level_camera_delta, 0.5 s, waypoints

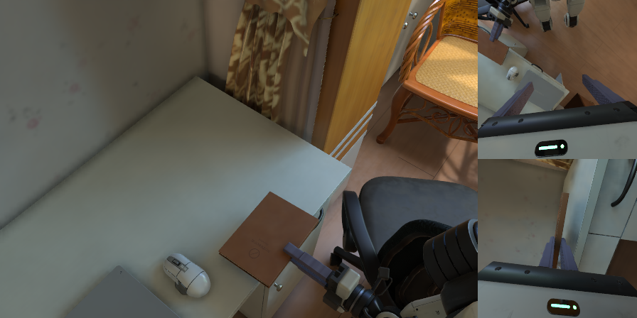R 117 967 445, -75 8 65, 6 100 -5, 14. L -52 585 47, 0 100 0, 10 0 -100, 128. Camera 1777, 0 80 59, 100 0 0

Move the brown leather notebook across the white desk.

R449451560485527487486 L500500500
